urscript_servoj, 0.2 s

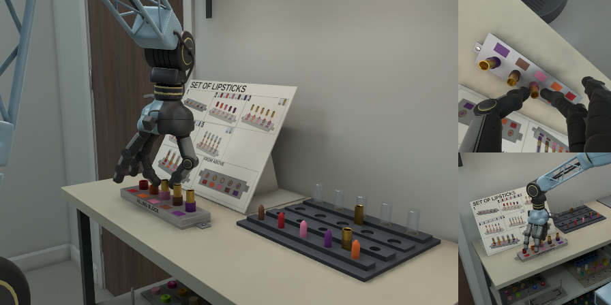R joints -20 11 8 111 3 58 -91, 540 268 67, -4 6 -100, -46 88 7, 19, tips 0 -21 174, 30 98 175, 0 21 178, -30 97 174. Torso joints 249. Camera -8 -517 327, 67 71 -21, 73 -69 0
servoj([-0.3567, 0.1925, 0.1315, 1.9395, 0.0532, 1.0180, -1.5944])
rq_move(223)
set_thumb([0.000, -0.021, 0.174])
set_index([0.030, 0.098, 0.175])
set_middle([0.000, 0.021, 0.178])
set_ring([-0.030, 0.097, 0.174])
set_torso([0.249])

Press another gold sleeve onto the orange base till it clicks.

rq_move(219)
set_thumb([0.000, -0.023, 0.175])
set_index([0.030, 0.113, 0.166])
set_middle([0.000, 0.022, 0.178])
set_ring([-0.030, 0.110, 0.167])
